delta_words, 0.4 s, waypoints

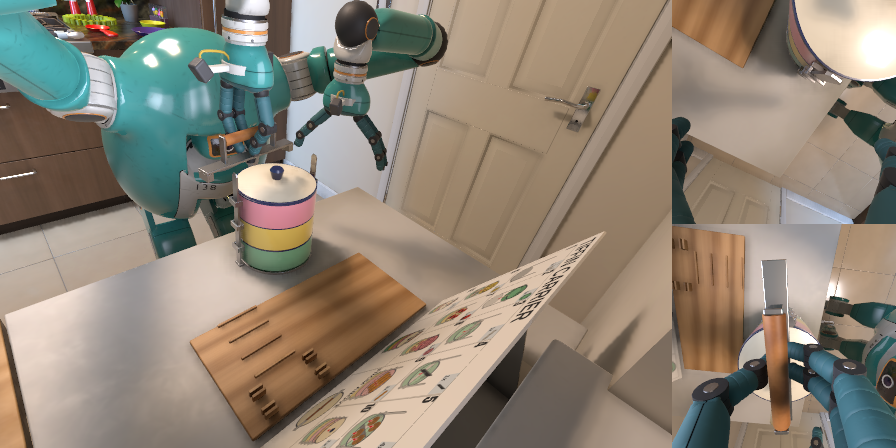R -112 235 533, 1 100 0, -79 0 62, 4, tips 0 -13 146, 12 8 146, -12 8 147. L 43 299 671, 0 100 -1, -94 0 34, 126, tips 0 91 135, 12 -90 136, -12 -91 136. Camera 1283, 7 57 82, 99 -12 0

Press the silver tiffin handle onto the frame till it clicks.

R right 39 down 4 away 40 cw 11 close 4t500533479i500476486m500476485 L right 0 tipaway 0t500500500i500499499m500500500
